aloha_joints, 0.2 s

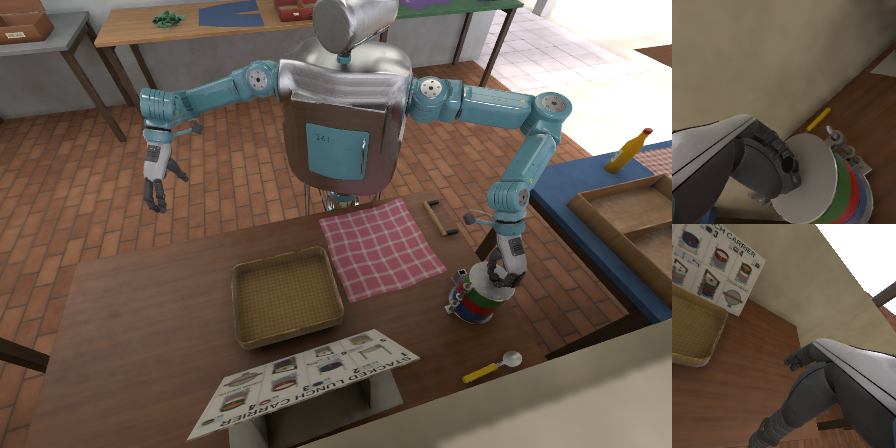R joints 28 68 1 125 64 -90 32, 440 -380 1076, 0 0 -100, 100 0 0, 96, tips 15 -12 123, 21 106 124, 4 106 125. L joints 72 94 -79 119 48 -60 70, 423 500 969, 1 2 -100, -85 -52 -2, 16, tips 15 -28 124, 21 -62 125, 5 -56 125. Torso joints 325. Base. Camera 887 177 1664, -60 -14 -79, -24 97 1
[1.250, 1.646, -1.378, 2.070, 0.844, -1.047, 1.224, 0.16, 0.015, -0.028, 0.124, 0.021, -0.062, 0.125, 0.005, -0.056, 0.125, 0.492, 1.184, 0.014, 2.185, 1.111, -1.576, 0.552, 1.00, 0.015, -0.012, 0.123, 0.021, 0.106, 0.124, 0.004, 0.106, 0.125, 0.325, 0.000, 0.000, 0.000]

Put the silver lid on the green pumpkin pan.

[1.251, 1.646, -1.377, 2.070, 0.844, -1.048, 1.224, 0.01, 0.015, -0.033, 0.123, 0.021, -0.057, 0.124, 0.004, -0.055, 0.124, 0.491, 1.184, 0.015, 2.185, 1.111, -1.575, 0.552, 1.00, 0.015, -0.012, 0.123, 0.021, 0.106, 0.124, 0.004, 0.106, 0.125, 0.325, 0.000, 0.000, 0.000]
